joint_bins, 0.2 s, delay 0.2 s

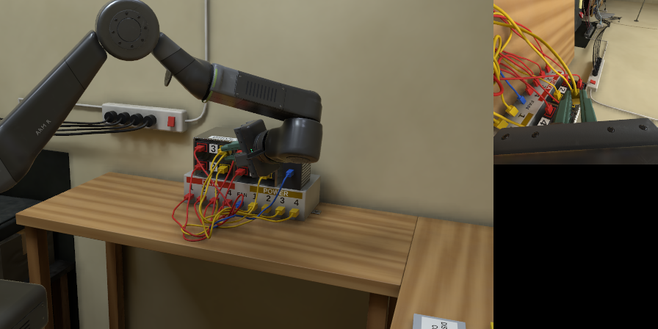R joints 62 54 52 66 107 -38, 469 -406 181, 58 76 -29, -3 38 93, 12. Torso joints 360. Camera -706 -683 494, 94 19 -27, 20 -98 2

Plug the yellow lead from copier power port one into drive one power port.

129 144 115 151 123 150 0 128
